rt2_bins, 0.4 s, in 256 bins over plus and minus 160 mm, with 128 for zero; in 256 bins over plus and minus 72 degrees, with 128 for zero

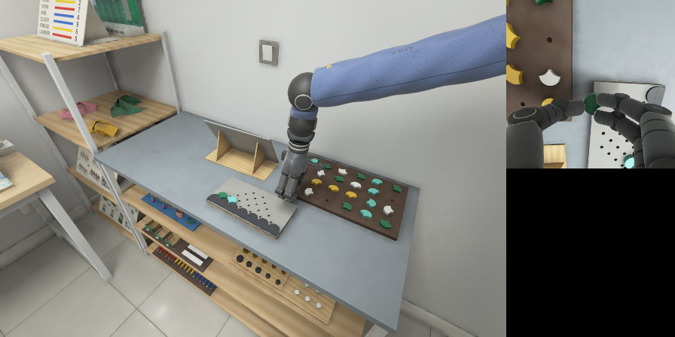R 738 -44 55, -4 2 -100, -90 44 4, 14, tips 0 -20 159, 15 17 160, -15 16 160. Camera 142 7 629, 78 10 -62, 13 -99 0

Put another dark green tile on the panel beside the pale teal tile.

0 111 196 126 128 128 128 255 128 128 128 128 128 128 128 128 128
